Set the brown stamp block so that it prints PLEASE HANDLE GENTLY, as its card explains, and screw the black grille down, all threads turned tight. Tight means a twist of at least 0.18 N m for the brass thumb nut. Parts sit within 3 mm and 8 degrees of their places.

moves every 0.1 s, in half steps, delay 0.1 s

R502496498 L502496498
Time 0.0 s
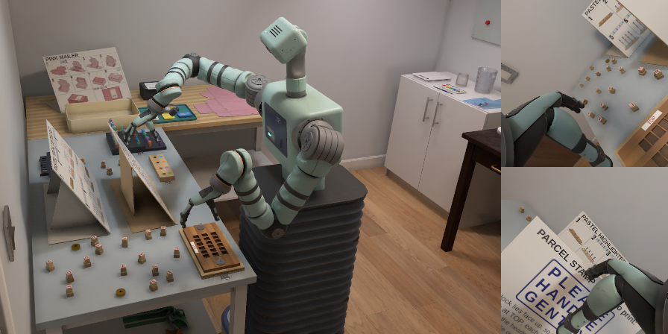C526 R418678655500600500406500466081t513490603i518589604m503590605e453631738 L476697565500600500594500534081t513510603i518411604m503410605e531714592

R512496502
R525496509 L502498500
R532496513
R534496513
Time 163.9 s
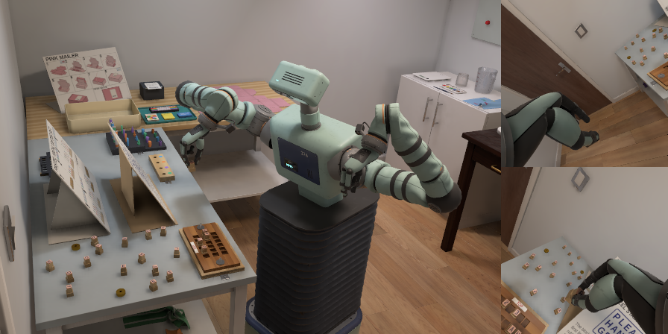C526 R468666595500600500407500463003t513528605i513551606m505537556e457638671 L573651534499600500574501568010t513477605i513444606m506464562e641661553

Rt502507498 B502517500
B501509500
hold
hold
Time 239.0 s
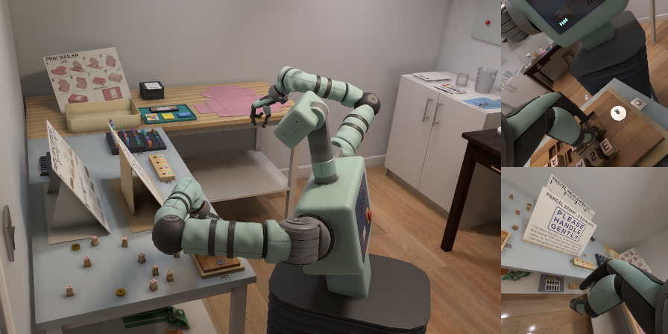C526 R518666679500600500404500530010t513523604i513555605m505536562e612642676 L487729579499599487408494462003t514472604i513449605m505463556e464672509

L496506489517500493500
L500506492511500495500
L500504494
hold
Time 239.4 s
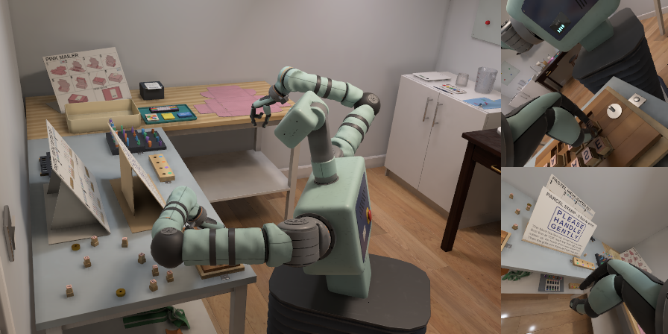C526 R518666680500600500405500530010t513523604i513555605m505536562e612642676 L487731578504600498408503462003t514472604i513449605m505463556e464677501

Lt500494499
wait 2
Lt500497499i500503499
Lt500500499i500501500
Lt500501500i500499500
Lt500502500i500498500
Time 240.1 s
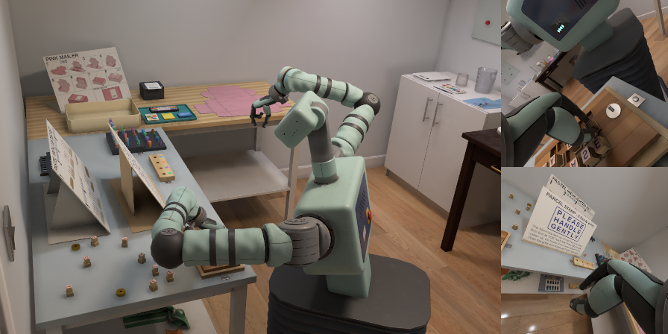C526 R518666680500600500405500530010t513523604i513555605m505536562e612642676 L487731578504600498408503462004t513473604i513448606m505463556e464677501

Lt501502500i500498500
Lt501503500i500497500
Lt500503500m500500501
Lm500500502
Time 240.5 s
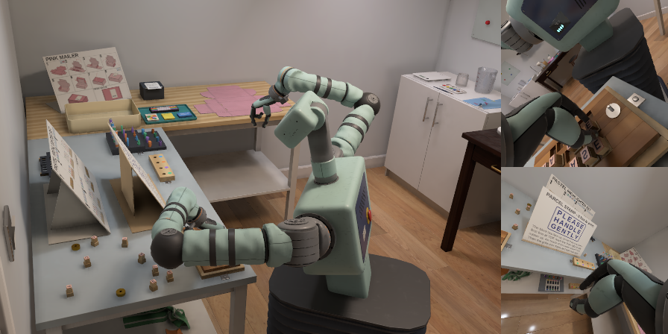C526 R518666680500600500405500530010t513523604i513555605m505536562e612642676 L487731578504600498408503462008t514475604i513446606m505463556e464677501

hold
Lt500502500
L499484498
L497456497500498500500
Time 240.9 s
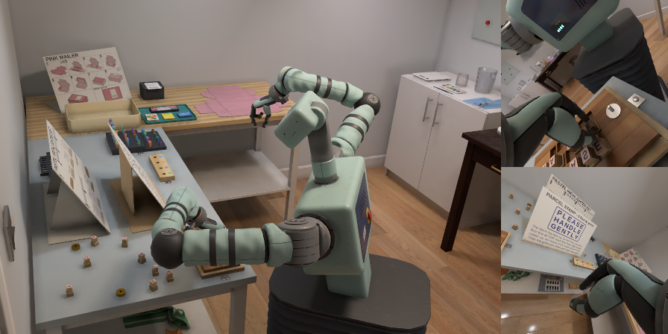C526 R518666680500600500405500530010t513523604i513555605m505536562e612642676 L487730578504600498408503462010t513476604i513444606m505463558e464677501

L470448492500482500500m500500501
L425462488499460503500m500500502
L392480483499442502500
L378490479499434503500m500500502e508488458
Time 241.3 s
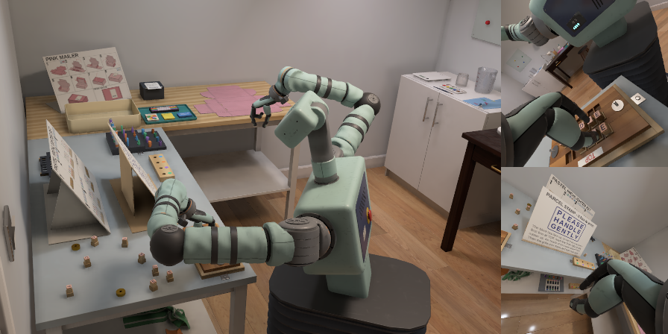C526 R519666680500600500405500530010t513523604i513555605m505536562e612642676 L475722577503600498417502444011t513477604i513444606m505463559e465672497

L372496479499432504500t499500500m500500502e507488469
L370498479499430504500e506492477
L372498479499430504500m500500502e503494489
L372498479499430504500
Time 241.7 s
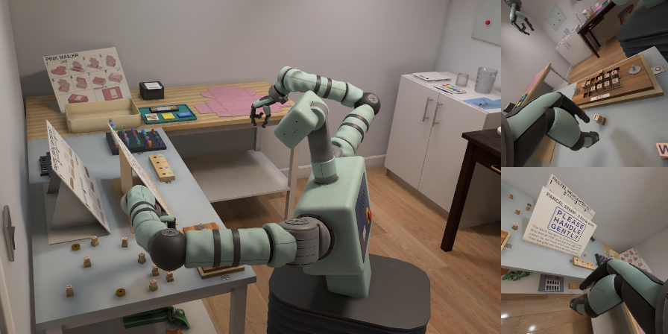C526 R518666680500600500405500530010t513523604i513555605m505536562e612642676 L447722572503600498457500410011t513477604i513444606m505463561e466669489

L372498479500430506500
L372498479500430506500
L373496481499430504500
L375496480499432504500e491496547
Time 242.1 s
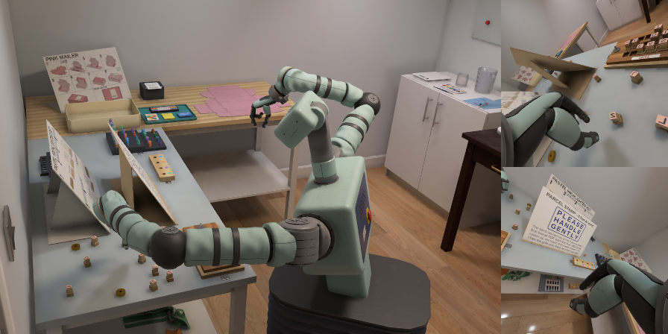C526 R518666679500600500405500530010t513523604i513555605m505536562e612642676 L418721568503600499508499400011t512477604i513444606m505464562e466669491

L385502481500438506500e491502553
L399510485500444506500e494514561
L428526489502460506500e496524556
L465544494499480504500e499532538
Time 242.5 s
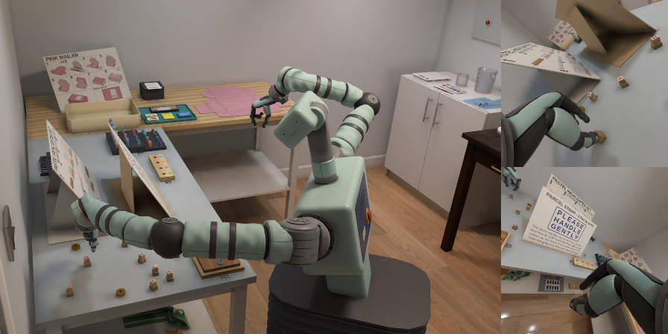C526 R518666680500600500405500530010t513523604i513555605m505536562e612642676 L395724565502600500550499413011t512477604i513444606m505464562e464670502

L491550497499492504500
L499542498
L502524499
L504510499
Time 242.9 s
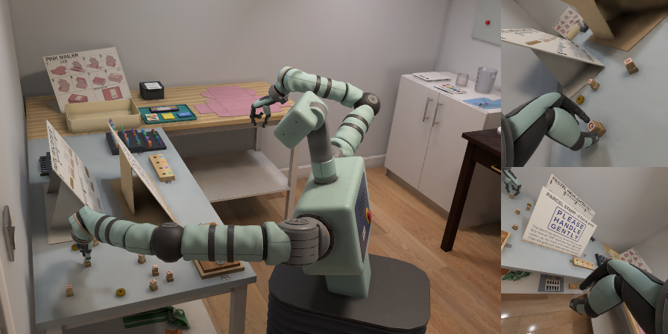C526 R518666679500600500405500530010t513523604i513555605m505536562e612642676 L391733564500600500555500416011t512477604i513444606m505464562e464676506

hold
L504498499500500500500
hold
hold
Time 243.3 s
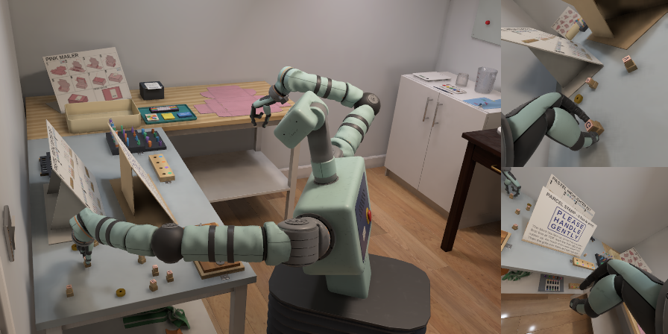C526 R518666680500600500405500530010t513523604i513555605m505536562e612642676 L391734564500600500555500416011t512477604i513444606m505464562e464677506

L503496497
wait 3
L504496501t500495500i500506500
hold
L503496501t500495500i500506500
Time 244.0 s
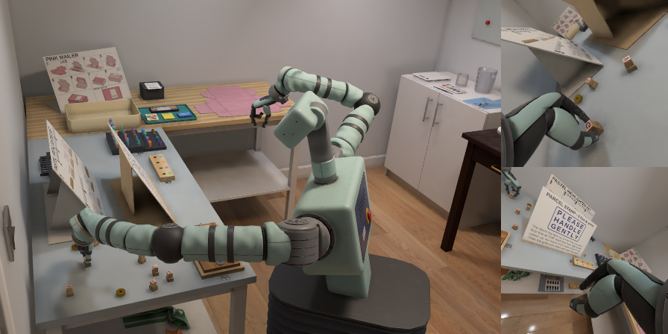C526 R518666680500600500405500530010t513523604i513555605m505536562e612642676 L392734565500600500555500416007t512475604i513447606m505464562e464677506

Lt500495500i501506500
Lt501497499i501505498m500500499
L503496497t501495498i501506497m500500497
hold
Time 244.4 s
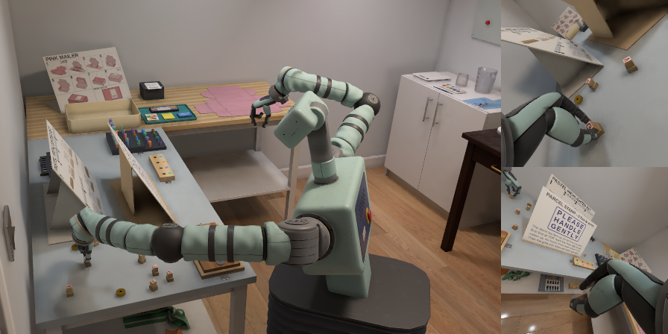C526 R518666680500600500405500530010t513523604i513555605m505536562e612642676 L391734565500600500555500416004t513474605i513451606m505463562e464677507

Lt501491498i501507498m500500497
Lt500492498i501507499m500500497
L504492499
L504468499
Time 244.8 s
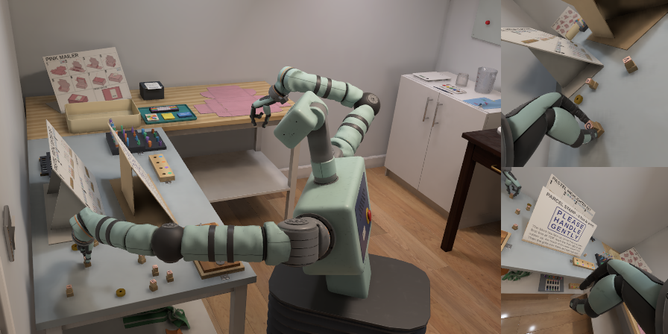C526 R518666680500600500405500530010t513523604i513555605m505536562e612642676 L391734565500600500555500416003t513473604i513450606m505463558e464677507

L508440500i501508498m500500498
L530428510499502498500
L558432524498504494500
L587456538498506492500e507444475
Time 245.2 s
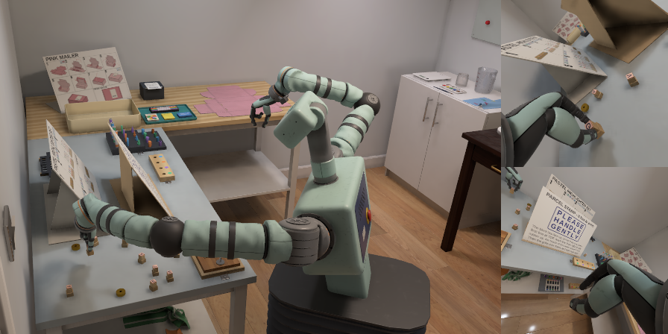C526 R518666679500600500405500530010t513523604i513555605m505536562e612642676 L396722567501600499554499416003t512473604i513450606m505463556e464670503

L611482547497506490500
L621496553498506488500
L621498555498508488500
L621498555498508488500
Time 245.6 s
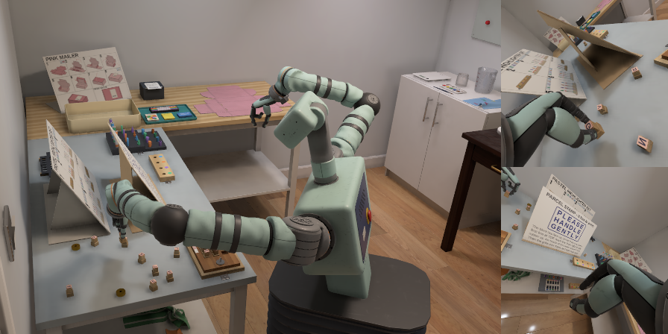C526 R518666680500600500405500530010t513523604i513555605m505536562e612642676 L419719578507600497550494414003t512473604i513450606m505463556e466658498

L621498555498508488500e506466525
L623498554497508490500
L621498555497508490500
L619498553498508488500
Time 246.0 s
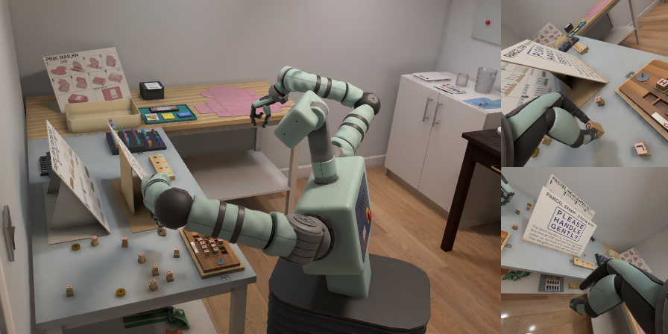C526 R518666680500600500405500530010t513523604i513555605m505536562e612642676 L446719590513599495544490411003t512473604i513450606m505463556e467650502

L614498551498506488500
L602498546499506490500e510476553
L590498539500506492500e511480549
L576498531500504494500
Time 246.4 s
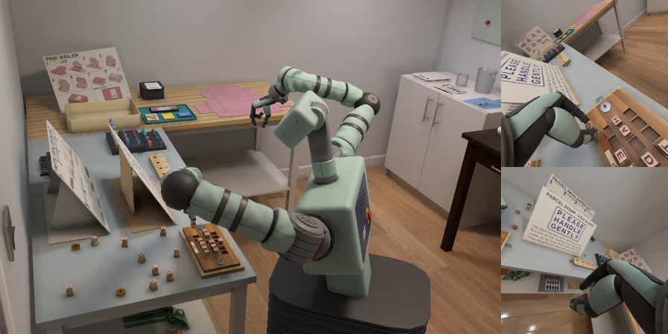C526 R518666680500600500405500530010t513523604i513555605m505536562e612642677 L469719601520598493539485409003t512473604i513450606m505463556e469644513

L562500525500504494500
L545504517
L529506512t502493498
L516502504
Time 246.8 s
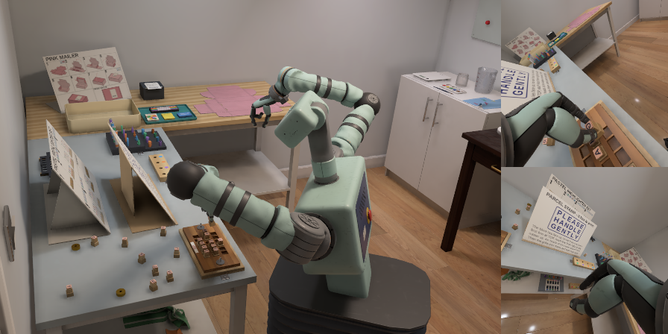C526 R518666680500600500405500530010t513523604i513555605m505536562e612642677 L481720606523597492537484408003t512473604i513450606m505463556e471642521

hold
hold
hold
hold
hold
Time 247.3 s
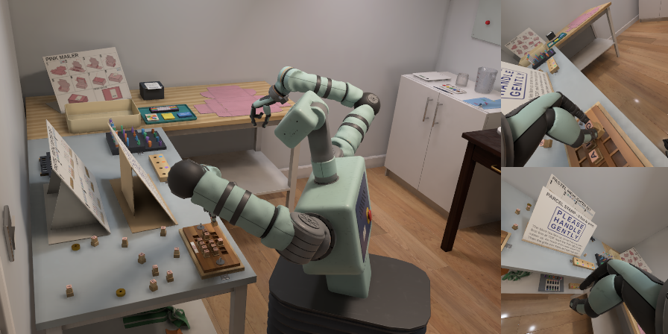C526 R518666680500600500405500530010t513523604i513555605m505536562e612642677 L482720607523597492537484408003t513473604i513450606m505463556e472641522

hold
L499516498504502501500
L499534496507502502500
L501534496506500500500
L501522497t500493499i501508497
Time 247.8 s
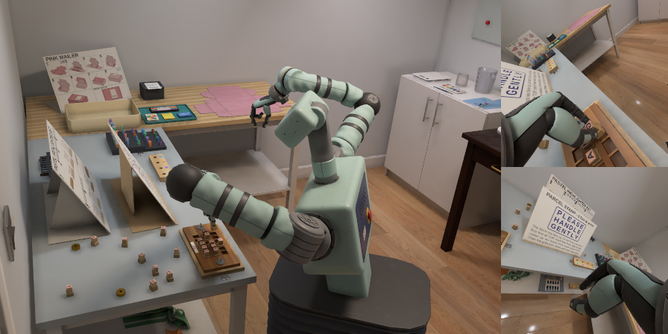C526 R518666680500600500405500530010t513523604i513555605m505536562e612642677 L482725607523597495536487408003t513473604i513451606m505463556e471644522

L501512497
L501506497
L497502499
L494500500501500502500
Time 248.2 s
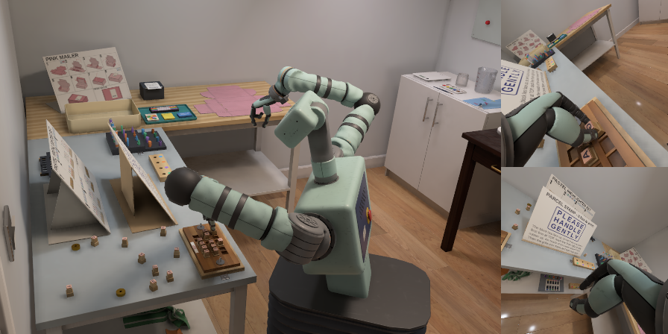C526 R518666680500600500405500530010t513523604i513555605m505536562e612642676 L482728607523597496536487408004t513473605i513451606m505463556e470647523

L497498499504500511500
L505500496508500520500
L511500495510500524500
L513502494510500524500
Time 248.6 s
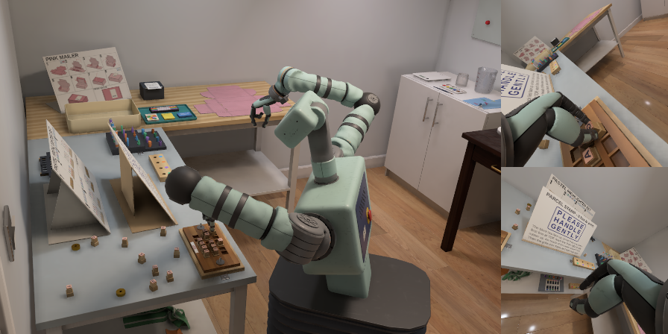C526 R518666680500600500405500530010t513523604i513555605m505536562e612642676 L481729607513599499537494407004t513474605i513452606m505463556e470646523

L511504495510500520500
L509504495509500516500
L507504496505500511500e497514503
L505504496
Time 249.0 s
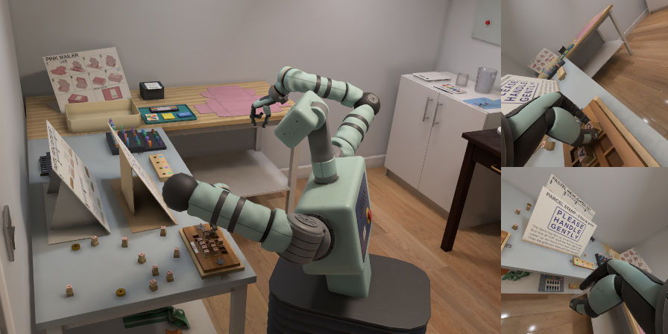C526 R518666680500600500405500530010t513523604i513555605m505536562e612642677 L483730606499600506537506407004t513474605i513452606m505463556e468650522

hold
L503500497
hold
hold
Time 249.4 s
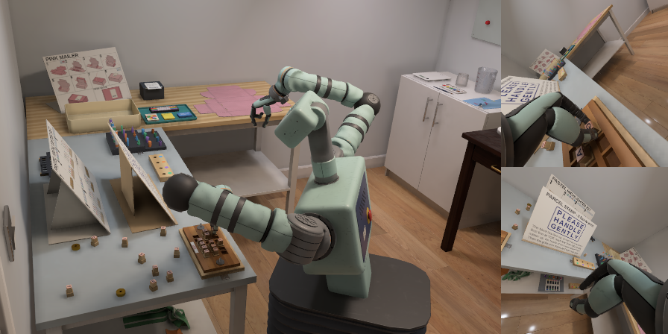C526 R519666680500600500405500530010t513523604i513555605m505536562e612642677 L483731606498600506537506407003t513473605i513451606m505463556e468651522

hold
Lt501494499i501505499
Lt500498500i500502500
Lt500501500i500500499
Lt500502500i500499500
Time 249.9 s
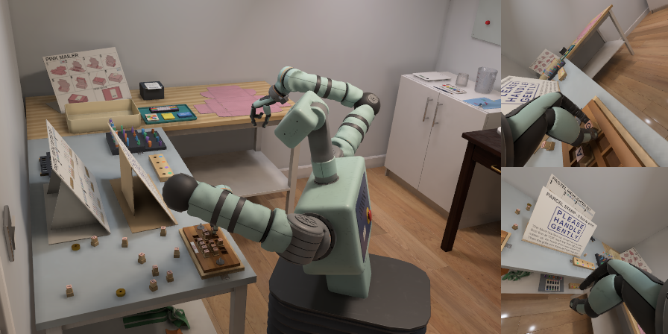C526 R518666680500600500405500530010t513523604i513555605m505536562e612642677 L483731606498600506537506407004t513473605i513450606m505463556e468651522

Lt500502500
Lt500503500i500498500
Lt500505499i499495499m500500501
Lt500502499m500501503
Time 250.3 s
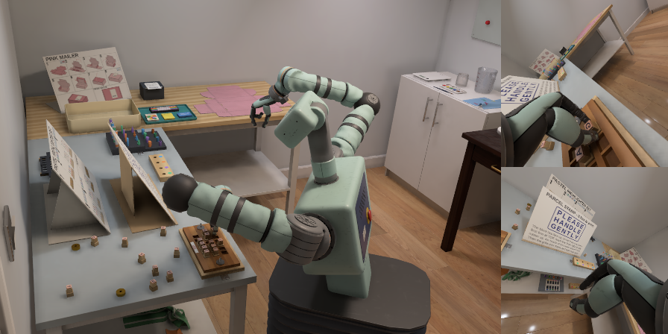C526 R518666680500600500405500530010t513523604i513555605m505536562e612642677 L483731606498600506537506407007t512476605i513449606m505463556e468651522

hold
Lt500499500i500499500m500501503
L501492497m500500502
L499470496500498500500m500500502
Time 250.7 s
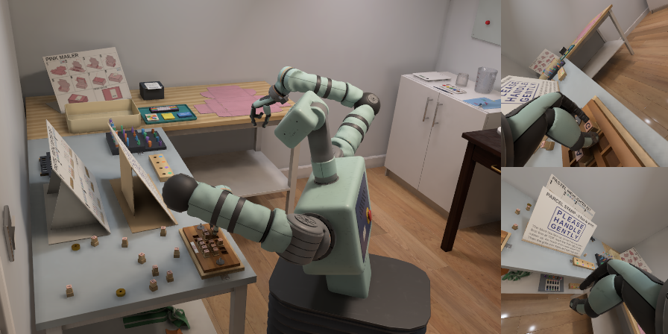C526 R518666680500600500405500530010t513523604i513555605m505536562e612642677 L483731606498600506537506407011t512478605i512444605m505464559e468651522

L495448489500492500500m500500502
L471452461499466498500
L445470429499436496500m500499501e510466457
L429484411498420494500m500499501e508472458
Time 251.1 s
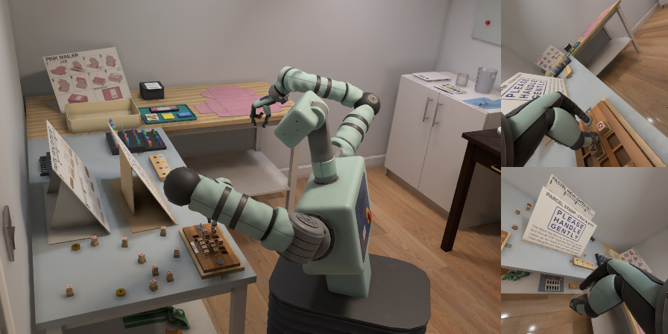C526 R519666680500600500405500530010t513523604i513555605m505536562e612642676 L480723602498600506548506412010t512477605i513444605m506465561e470644518

L422494403496412495500e507476462
L421498401494410495500e511474474
L421496401495410497500
L424498404496410499500
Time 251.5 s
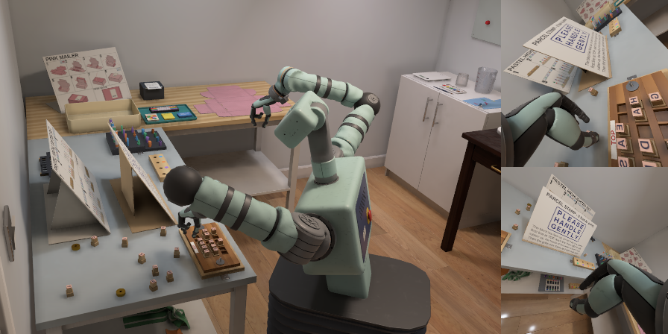C526 R518666679500600500405500530010t513523604i513555605m505536562e612642677 L464722582500600504591501458011t512477605i513444605m506464562e472638509

L427500407496414499500
L435508418496426499500
L448520432494440500500
L470538457496462499500
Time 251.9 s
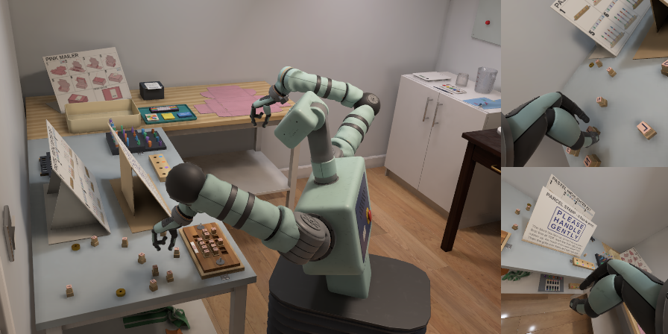C526 R519666680500600500405500530010t513523604i513555605m505536562e612642677 L448722563500600502598499519011t512477605i513444605m506464562e473635505

L488550483498484501500
L498544494
L501530496
L501516496
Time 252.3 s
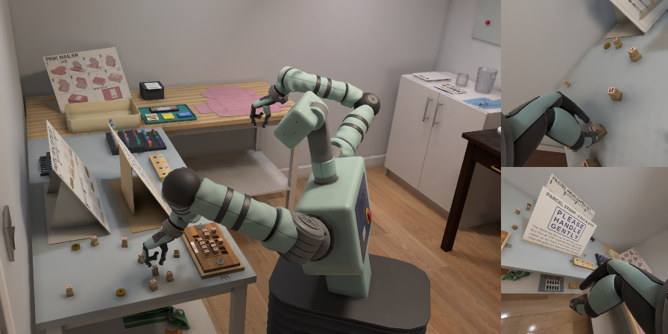C526 R518666680500600500405500530010t513523604i513555605m505536562e612642676 L444732558501600500594499535011t512477605i513444605m506464562e471640508

hold
hold
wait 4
Lt500494500i500505500
hold
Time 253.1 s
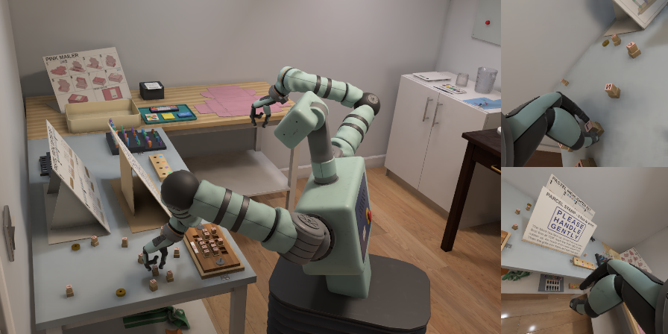C526 R518666680500600500405500530010t513523604i513555605m505536562e612642676 L444734558500600500594500535010t512477605i513444605m506464562e470642509

Lt500494500i500505500
Lt500494500i500505500
Lt501497499i501503499
Lt501494498i501506498m500500498
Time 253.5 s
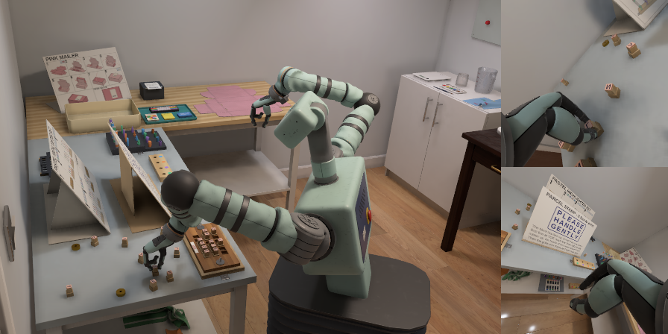C526 R518666680500600500405500530010t513523604i513555605m505536562e612642676 L444734558500600500594500535003t512472605i513449606m506464562e470642509

L502482499m500500497
L502456499t500492498i501507498
L509436501498512501500m500500497
L521430508496534501500
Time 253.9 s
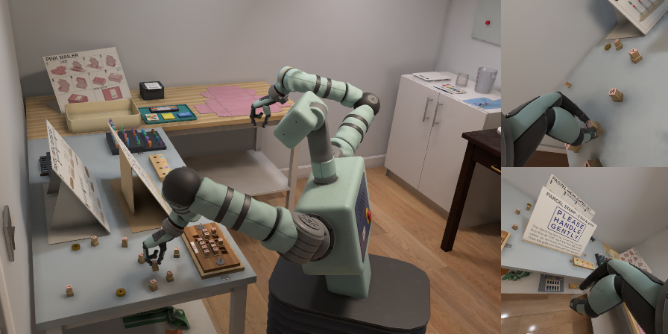C526 R518666680500600500405500530010t513523604i513555605m505536562e612642676 L444728558500600500594500534003t512471605i513449605m506463559e471639508

L533444517496558501500
L543472524494576500500t501493498m500500498
L548490527493586498500e500512458
L549498529492590496500e498518459
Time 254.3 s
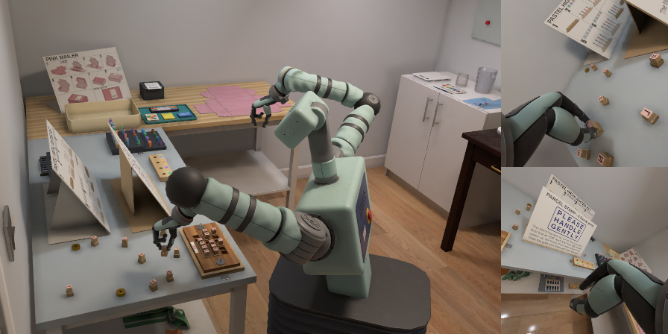C526 R519666680500600500405500530010t513523604i513555605m505536562e612642676 L452719562499600496599501487003t512471605i513449605m506463557e474635499

L551500528492592496500e498518459
L553498528492592494500
L551498528492592494500
L551500528491590492500
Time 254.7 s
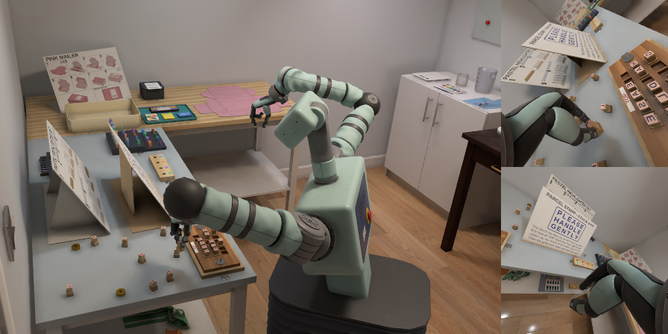C526 R518666680500600500405500530010t513523604i513555605m505536562e612642677 L463719569497599490568495427002t512471605i513449605m506463556e474637491

L551498530491590490500
L551498530490590488500
L549498531490590486500
L549498531490590486500
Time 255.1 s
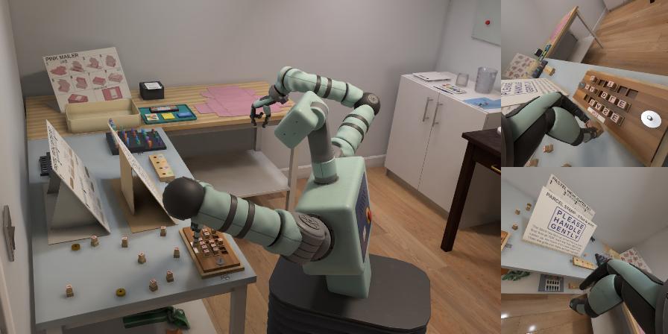C526 R518666680500600500405500530010t513523604i513555605m505536562e612642677 L473719575494599484506485401002t512471605i513449605m506463556e473638493

L551500530489590485500
L551500528488586483500
L548498525488580483500
L543498522489570485500
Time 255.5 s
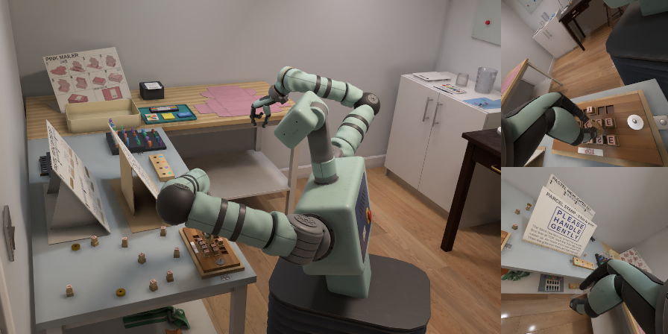C526 R518666680500600500405500530010t513523604i513555605m505536562e612642677 L484719582493598480442479421002t512471605i513449605m506463556e468648503

L536500520492560488500e496528568
L530500516493550490500
L524502511493538492500
L517506507496526495500
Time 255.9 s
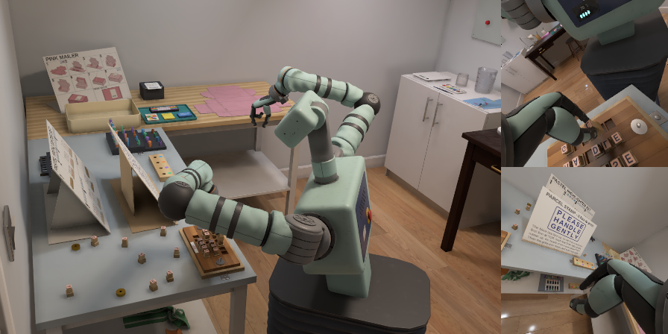C526 R519666680500600500405500530010t513523604i513555605m505536562e612642676 L491719586492597476413482455002t512471605i513449605m506463556e467654517

L509504503499516496500
hold
hold
L503498497
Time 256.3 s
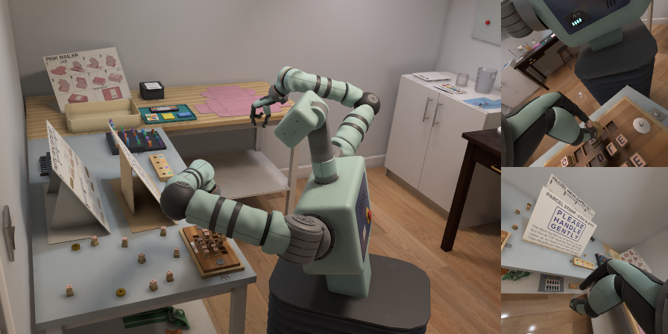C526 R518666680500600500405500530010t513523604i513555605m505536562e612642677 L492720587492597476408483464002t512471605i513449605m506463556e467657522

hold
hold
hold
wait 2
L499516496
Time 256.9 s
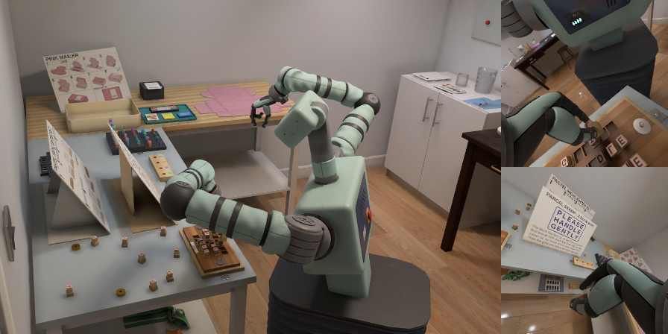C526 R518666680500600500405500530010t513523604i513555605m505536562e612642677 L493721587492597476408483464002t512471605i513449605m506463556e467657522

L497534497501498502500
L499532496
L501520496
L501512497
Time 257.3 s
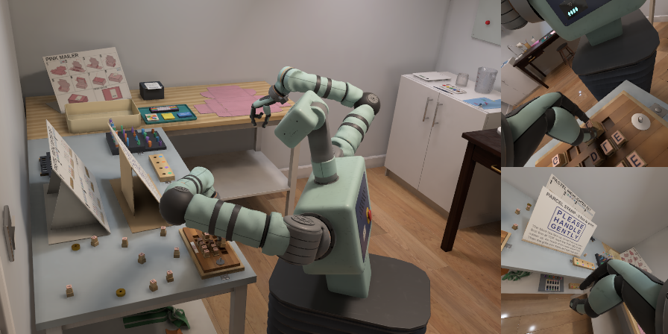C526 R518666680500600500405500530010t513523604i513555605m505536562e612642677 L492727587491597476409483463002t512471605i513449605m506463556e466660522

L502506499
L503502503
L504498505502500499500
L503498501511500496500
